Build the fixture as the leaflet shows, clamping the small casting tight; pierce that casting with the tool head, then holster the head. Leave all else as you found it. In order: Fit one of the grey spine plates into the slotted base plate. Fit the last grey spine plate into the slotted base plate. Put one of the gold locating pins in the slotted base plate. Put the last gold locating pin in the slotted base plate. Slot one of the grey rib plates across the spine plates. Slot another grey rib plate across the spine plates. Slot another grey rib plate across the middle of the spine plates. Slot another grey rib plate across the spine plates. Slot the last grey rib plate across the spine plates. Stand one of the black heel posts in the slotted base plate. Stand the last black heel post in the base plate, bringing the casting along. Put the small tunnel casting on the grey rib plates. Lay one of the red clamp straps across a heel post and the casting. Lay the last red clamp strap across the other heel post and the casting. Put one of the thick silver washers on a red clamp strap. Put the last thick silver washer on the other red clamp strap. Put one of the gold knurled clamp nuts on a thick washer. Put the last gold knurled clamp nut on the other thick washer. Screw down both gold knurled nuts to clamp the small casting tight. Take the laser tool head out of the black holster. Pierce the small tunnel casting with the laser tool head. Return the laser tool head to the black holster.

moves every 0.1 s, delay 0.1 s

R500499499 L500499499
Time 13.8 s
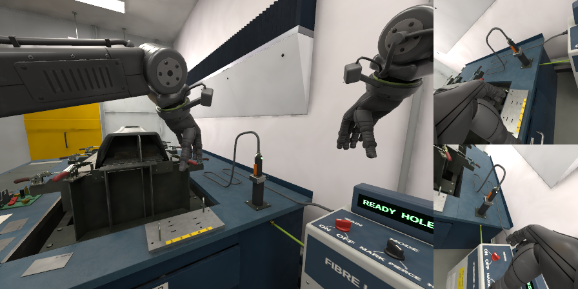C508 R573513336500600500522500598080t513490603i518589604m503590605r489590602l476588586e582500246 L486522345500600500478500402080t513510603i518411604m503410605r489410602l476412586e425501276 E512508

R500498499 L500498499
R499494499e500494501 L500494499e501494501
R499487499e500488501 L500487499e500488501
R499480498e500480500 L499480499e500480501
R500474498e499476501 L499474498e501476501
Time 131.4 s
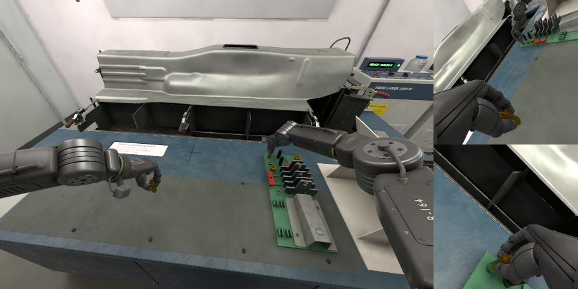C540 R565629396500600500512500599007t513529604i520549605m504550605r492534549l482533544e584558305 L454598324500600500449500414007t512472605i519452605m504450606r492464547l482465543e378543265 E500540

R500449497e509474497
R499447492500498500500e513472494
R497449485500496500500e518470488 Lt503482493i498511495
R493456470500492500500e527469481
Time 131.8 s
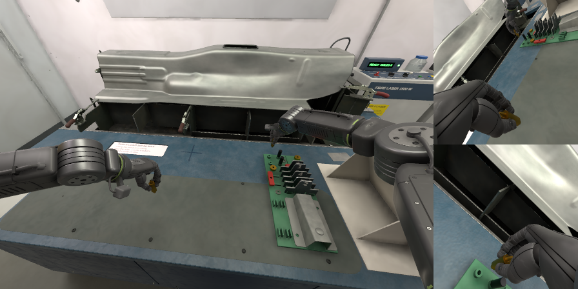C540 R565612394500600501510499599007t512529604i520548605m504550605r492535548l482534544e589548302 L454598324500600500449500414007t512472605i519452605m504451606r492464547l482465543e378543265 E500540

R490464455500489500500r500501499l500501499
R487472443499487500500
R486476437499485500500
R485479436499484500500e535485465
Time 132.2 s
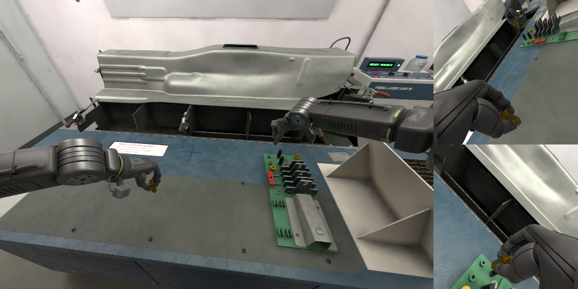C540 R561601378500600501496499600007t512529604i520548605m504550605r492536547l481535543e602539292 L454598324500600500449500414007t512472605i519453605m504451606r492464547l482465543e378543265 E500540

R485480436499484500500
R485481436499484500500
R484483435498484500500
R484488435498484500500
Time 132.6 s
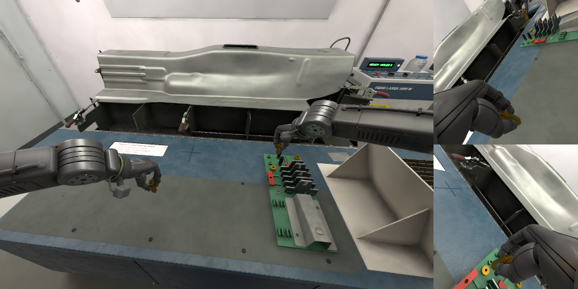C540 R556594357501600502478499598007t512529604i520548605m504550605r492536547l481535543e612536280 L454598324500600500449500414007t512472605i519453605m504451606r492464547l482465543e378543266 E500540

R484494435498484500500e522503469
R485503435499484500500e520507470
R485511436499484501500e518510472
R486514443499485501500
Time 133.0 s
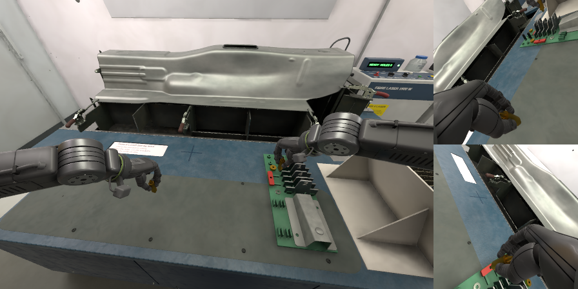C540 R550594335501600501461499592007t512529604i520548605m504550605r492536547l481535543e620538269 L454598324500600500449500414007t512472605i519453605m504451606r492464547l482465543e378543266 E500540

R488513453499488500500
R492509470499492500500
hold
hold
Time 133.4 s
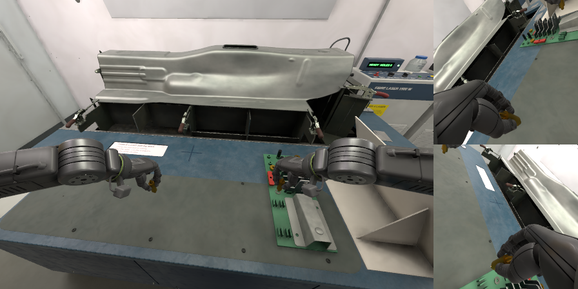C540 R547598323500600501451499587007t512529604i520548605m504550605r492536547l481535543e623541264 L454598324500600500449500414007t512472605i519453605m504451606r492464547l482465543e378543266 E500540

hold
R500500498499500500500
hold
hold
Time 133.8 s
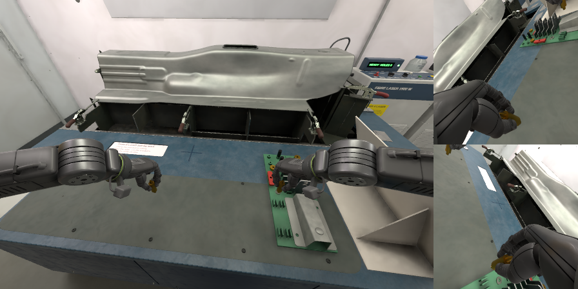C540 R547598323500600500451500587007t512529604i520548605m504550605r492536547l481535543e623541264 L454598324500600500449500414007t512472605i519453605m504451606r492464547l482465543e378543266 E500540

B499499501
Lt501481493i498509496m501510496 B496498502
B491496505
B485493508
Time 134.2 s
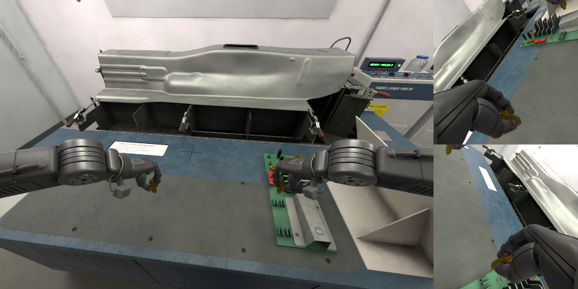C540 R547598323500600500451500587007t512529604i520548605m504550605r492536547l481535543e623541263 L454599324500600500449500414008t512472605i519453605m506450606r492464547l482465543e378543265 E500540

B480491510
Lt502481493m498509496 B476489512
B471486515
B467484518
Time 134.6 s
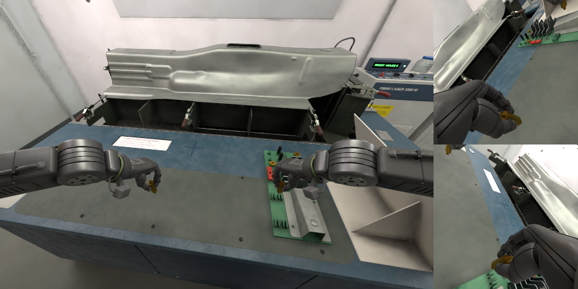C540 R547598323500600500451500587007t512529604i520548605m504550605r492536547l481535543e623541264 L454598324500600500449500414008t512472605i519453605m505450606r492464547l482465543e378543265 E500540

Lm500511495 B462482520
B458480522
Rt501516495 B455477524
B451476526
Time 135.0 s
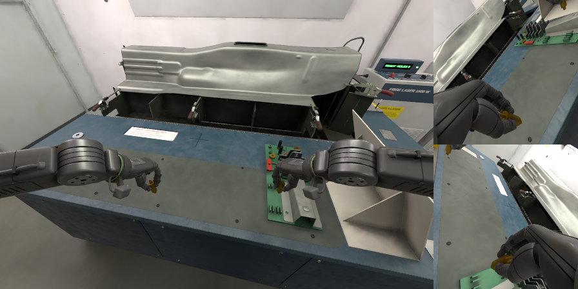C540 R547598323500600500451500587007t512529604i520548605m504550605r492536547l481535543e623541264 L454598324500600500449500414008t512472605i519453605m507450606r492464547l482465543e378543266 E500540

B448474528
B445473530
B442471531
B439470532
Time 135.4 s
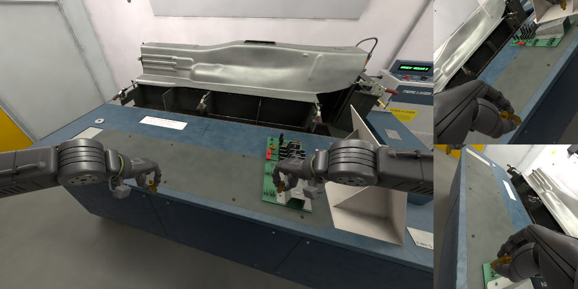C540 R547598323500600500451500587007t512529604i520548605m504550605r492536547l481535543e623541264 L454598324500600500449500414008t512472605i519453605m507450606r492464547l482465543e378543265 E500540

B438469533
R501499499 Lt503480493i499508497m498510495 B436468534
B435467535
B434467536
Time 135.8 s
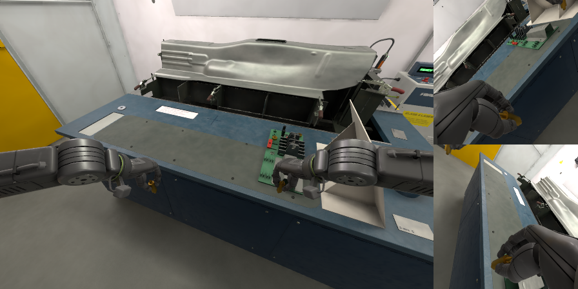C540 R547598323500600500451500587007t512529604i520548605m504550605r492536547l481535543e623541264 L454598324500600500449500414008t512472605i519452605m506450606r492464547l482465543e378543266 E500540

B433467536
B433466536
B433466536
B433467536
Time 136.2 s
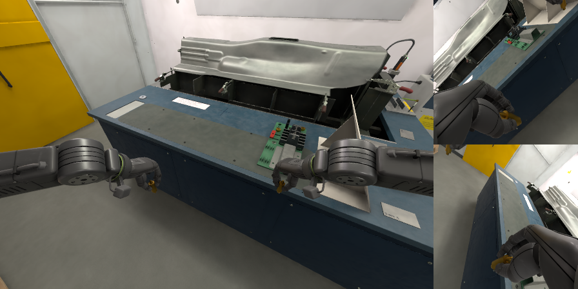C540 R547598323500600500451500587007t512529604i520548605m504550605r492536547l481535543e622541267 L454598324500600500449500414008t512472605i519452605m505450606r492464547l482465543e377544271 E500540

B434467535
B436467534
Lt502481493m499511495 B437468534
B439470533
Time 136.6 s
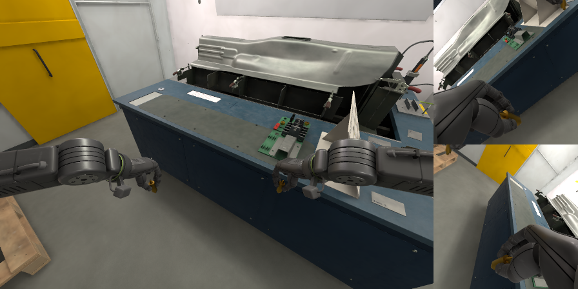C540 R547598323500600500451500587007t512529604i520548605m504550605r492536547l481535543e623541265 L454598324500600500449500414008t512472605i519452605m505451606r492464547l482465543e378544266 E500540

B442471531
B444472530
B447474528
B450476527
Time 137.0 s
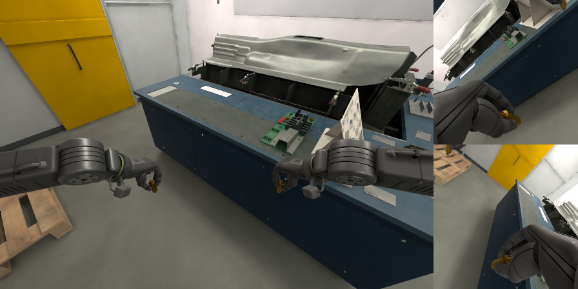C540 R547598323500600500451500587007t512529604i520548605m504550605r492536547l481535543e622541265 L454598324500600500449500414008t512472605i519452605m505451606r492464547l482465543e378544266 E500540

B453477525
B457479523
B461481520
B465483518
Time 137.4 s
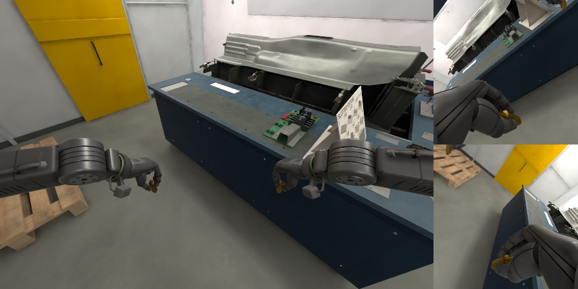C540 R547598323500600500451500587007t512529604i520548605m504550605r492536547l481535543e622541265 L454598325500600500449500414008t512472605i519452605m505451606r492464547l482465543e378544267 E500540

B470486516
B475488514
B479490511
B484492509
